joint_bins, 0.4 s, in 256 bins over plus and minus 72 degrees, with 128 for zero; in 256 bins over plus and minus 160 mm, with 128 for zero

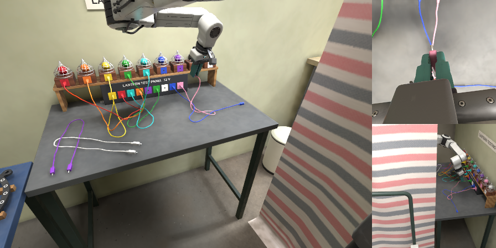R joints -22 76 98 103 -52 -89 -98, 780 -200 990, 37 10 -92, 26 -96 0, 11. Torso joints 553. Base. Camera -33 187 1309, 76 -33 -56, -39 -92 1

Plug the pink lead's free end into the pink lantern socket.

143 129 123 96 125 147 163 0 129 128 128 128
